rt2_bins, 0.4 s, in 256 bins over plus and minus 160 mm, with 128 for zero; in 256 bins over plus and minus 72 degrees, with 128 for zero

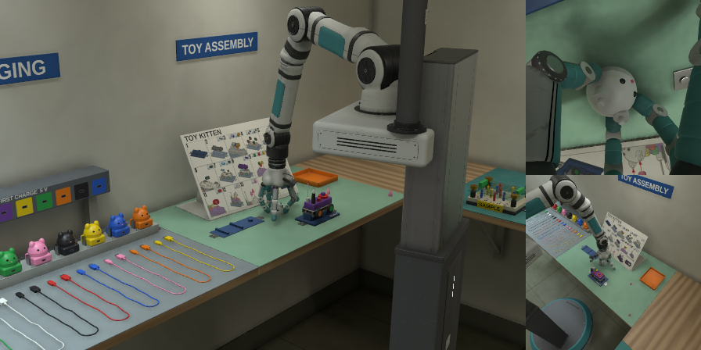R 496 -250 17, 0 0 -100, 100 8 0, 43, tips 0 -31 145, 102 -33 138, 16 23 146, -17 23 146, -103 -34 137. Base. Camera -467 1634 811, 45 -84 -30, -88 -48 0

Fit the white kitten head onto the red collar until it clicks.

0 128 128 139 128 128 127 210 128 128 128 124 129 131 128 128 128 128 128 128 133 130 131 128 128 128
